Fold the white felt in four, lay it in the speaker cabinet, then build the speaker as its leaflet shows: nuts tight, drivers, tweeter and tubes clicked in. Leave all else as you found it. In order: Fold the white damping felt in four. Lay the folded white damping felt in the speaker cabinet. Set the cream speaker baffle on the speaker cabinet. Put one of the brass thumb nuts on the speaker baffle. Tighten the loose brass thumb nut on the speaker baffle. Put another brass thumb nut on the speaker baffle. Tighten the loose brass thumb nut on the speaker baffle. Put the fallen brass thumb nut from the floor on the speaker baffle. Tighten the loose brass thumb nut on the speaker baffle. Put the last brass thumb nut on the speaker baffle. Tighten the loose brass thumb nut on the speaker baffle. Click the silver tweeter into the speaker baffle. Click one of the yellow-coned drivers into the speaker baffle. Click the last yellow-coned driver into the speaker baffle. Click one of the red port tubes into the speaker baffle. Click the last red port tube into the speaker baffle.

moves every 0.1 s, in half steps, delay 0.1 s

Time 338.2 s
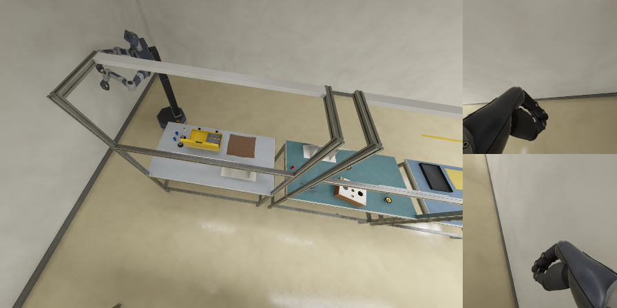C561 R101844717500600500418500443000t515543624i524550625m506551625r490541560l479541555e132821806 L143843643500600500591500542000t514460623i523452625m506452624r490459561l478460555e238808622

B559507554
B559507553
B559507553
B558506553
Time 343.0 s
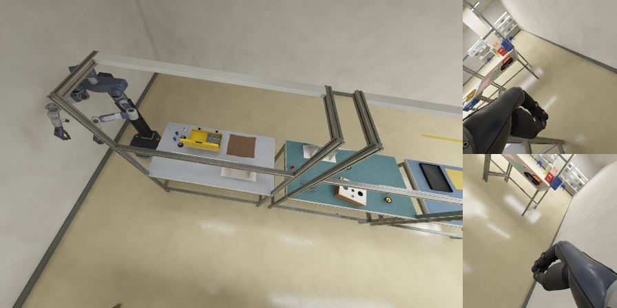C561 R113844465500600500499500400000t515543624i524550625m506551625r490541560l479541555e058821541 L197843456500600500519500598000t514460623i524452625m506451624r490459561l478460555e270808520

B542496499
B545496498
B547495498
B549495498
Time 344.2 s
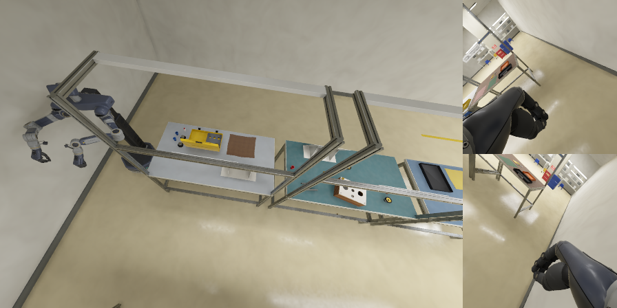C561 R096844402500600500497500400000t515543624i524550625m506551625r490541560l479541555e043821479 L181843392500600500520500598000t514460623i524452625m506451624r490459561l478460555e254808455

B558494498
B558494498
B557494498
B557495498
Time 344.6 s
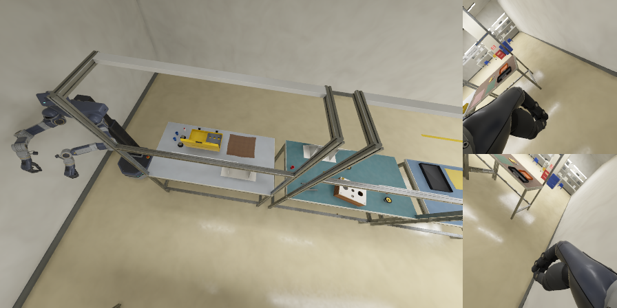C561 R090844378500600500496500400000t515543624i524550625m506551625r490541560l479541555e037821455 L174843367500600500521500598000t514460623i524452625m506451624r490459561l478460555e248808430

B556495498
B555494498
B554494498
B552495498
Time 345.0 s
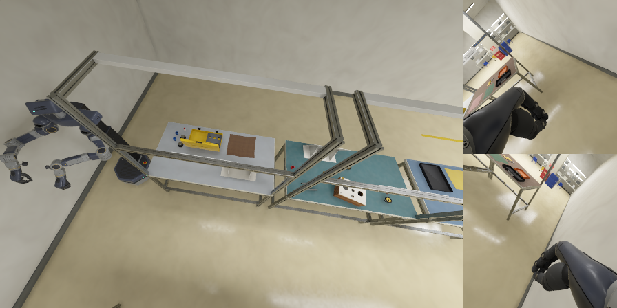C561 R083844354500600500496500400000t515543624i524550625m506551625r490541560l479541555e031821431 L167843342500600500521500598000t514460623i524452625m506451624r490459561l478460555e242808405

B550495499
B548495499
B547495498
B544495498
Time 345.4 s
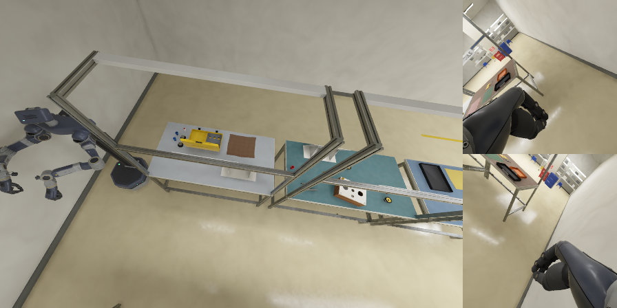C561 R077844332500600500495500400000t515543624i524550625m506551625r490541560l479541555e025821410 L161843320500600500522500598000t514460623i524452625m506451624r490459561l478460555e236808383

B542496499
B539496499
B536496499
B533497499
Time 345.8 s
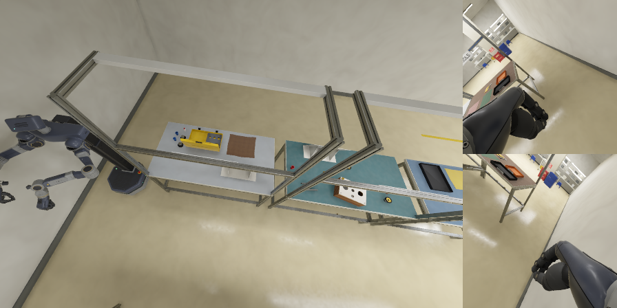C561 R072844314500600500495500400000t515543624i524550625m506551625r490541560l479541555e020821392 L156843302500600500522500597000t514460623i524452625m506451624r490459561l478460555e231808364

B530497499
B527497499
B524498499
B520498499
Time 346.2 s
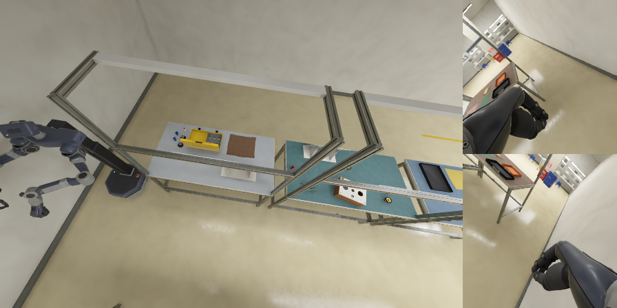C561 R068844302500600500495500400000t515543624i524550625m506551625r490541560l479541555e017821380 L152843289500600500523500597000t514460623i524452625m506451624r490459561l478460555e228808351

B517498499
B513499500
B509499500
B506499500
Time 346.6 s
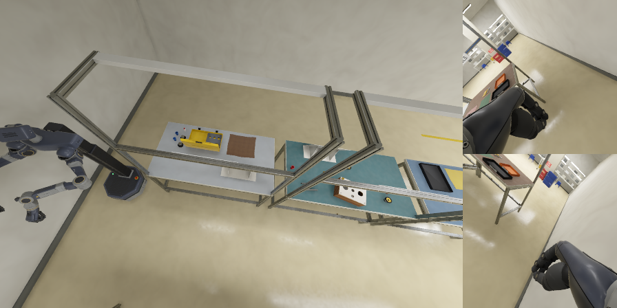C561 R066844294500600500494500400000t515543624i524550625m506551625r490541560l479541555e015821373 L150843281500600500523500597000t514460623i524452625m506451624r490459561l478460555e226808343

hold
B502500501
B503500503
B507500506
